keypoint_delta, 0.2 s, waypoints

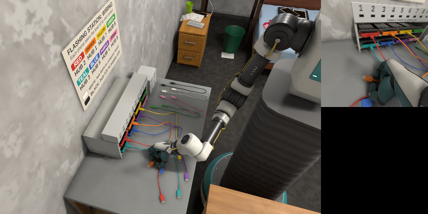R -29 968 496, -38 85 -36, -61 6 79, 12, tips 18 29 106, 18 67 109, 6 45 64, -10 41 57, -22 41 51. Base. Camera 1768, 0 76 65, 100 0 0

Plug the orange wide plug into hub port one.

R502505503498500501504500494t500500500i500498499m500500506r500499506l501499504 B500500500
